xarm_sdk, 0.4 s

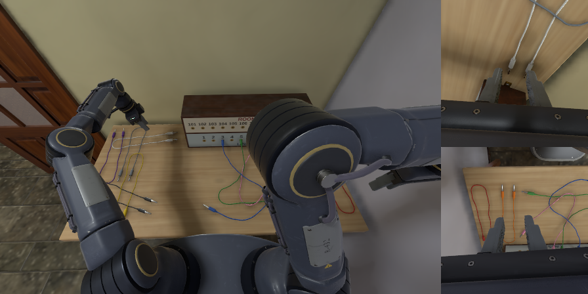R 238 -388 383, 10 1 -99, -10 99 0, 29. L 660 365 155, 10 -24 -97, 92 39 0, 35. Base. Head 0 52. Camera 48 1 773, 61 0 -79, 0 -100 0
right.set_servo_cartesian([237.9, -387.9, 383.4, 179.8, 6.0, -174.1])
right.set_gripper_position(222)
left.set_servo_cartesian([659.9, 365.1, 155.4, -179.9, 15.1, 112.7])
left.set_gripper_position(268)
base.move(0.0, 0.0, 0.0)
head.move(0.1, 52.1)

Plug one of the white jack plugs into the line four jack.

right.set_servo_cartesian([237.6, -388.0, 383.5, 179.7, 6.0, -174.1])
left.set_servo_cartesian([670.4, 339.1, 126.0, -179.8, 20.4, 108.1])
left.set_gripper_position(214)
base.move(0.1, 0.0, 0.0)
